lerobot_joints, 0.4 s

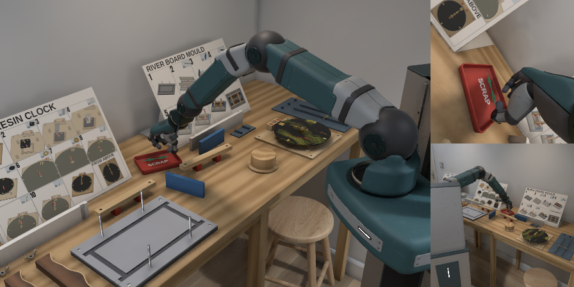R joints 62 67 69 4 -16, 401 -643 886, -11 -15 -98, 65 -76 4, 13, tips 17 27 107, 17 67 108, 7 43 74. Torso joints 729. Base. Camera 656 754 1682, -26 -84 -48, -96 29 0
{"j1.pos": 62.4, "j2.pos": 66.5, "j3.pos": 68.5, "j4.pos": 4.4, "j5.pos": -16.3, "grip.pos": 14, "thumb_x.pos": 17.2, "thumb_y.pos": 27.1, "thumb_z.pos": 106.6, "index_x.pos": 17.2, "index_y.pos": 67.4, "index_z.pos": 107.6, "middle_x.pos": 6.5, "middle_y.pos": 43.4, "middle_z.pos": 74.0, "t1.pos": 729.3, "forward.pos": 0.0, "left.pos": 0.0, "turn_left.pos": 0.0}

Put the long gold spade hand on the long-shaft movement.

{"j1.pos": 62.9, "j2.pos": 51.1, "j3.pos": 88.9, "j4.pos": -0.6, "j5.pos": -8.6, "grip.pos": 12, "thumb_x.pos": 17.6, "thumb_y.pos": 29.0, "thumb_z.pos": 106.6, "index_x.pos": 17.6, "index_y.pos": 64.2, "index_z.pos": 107.7, "middle_x.pos": 6.5, "middle_y.pos": 43.1, "middle_z.pos": 73.5, "t1.pos": 729.3, "forward.pos": 0.1, "left.pos": 0.0, "turn_left.pos": 0.0}
